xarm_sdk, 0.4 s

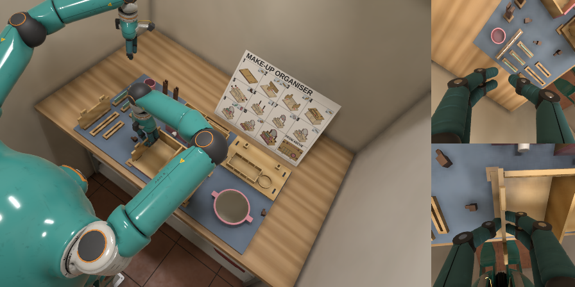R 443 -22 96, 0 -7 -100, 1 -100 7, 0, tips 0 -8 144, 12 8 146, -12 8 146. L 620 201 245, 0 1 -100, -78 -63 0, 16, tips 0 17 145, 12 -16 146, -12 -16 146. Base. Camera 21 -417 1020, 52 17 -84, 55 -81 17
right.set_servo_cartesian([443.2, -21.8, 96.3, 176.2, 0.0, 0.5])
right.set_gripper_position(0)
right.move_thumb(0.0, -8.5, 144.4)
right.move_index(11.5, 8.1, 146.0)
right.move_middle(-11.5, 8.0, 146.0)
left.set_servo_cartesian([620.5, 200.7, 244.8, -179.8, 0.3, -50.9])
left.set_gripper_position(109)
left.move_thumb(0.0, 17.3, 145.1)
left.move_index(11.5, -15.7, 146.4)
left.move_middle(-11.5, -16.2, 146.3)
base.move(0.0, 0.0, 0.0)

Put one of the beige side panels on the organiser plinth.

right.set_servo_cartesian([442.3, -22.9, 94.3, 176.2, 0.0, 0.5])
right.move_thumb(0.0, 18.6, 127.4)
right.move_index(11.5, -14.4, 133.8)
right.move_middle(-11.5, -14.6, 133.6)
left.set_servo_cartesian([620.4, 200.6, 244.5, -179.8, 0.3, -50.9])
left.set_gripper_position(110)
left.move_thumb(0.0, 16.5, 145.0)
left.move_index(11.5, -15.4, 146.3)
left.move_middle(-11.5, -16.3, 146.2)
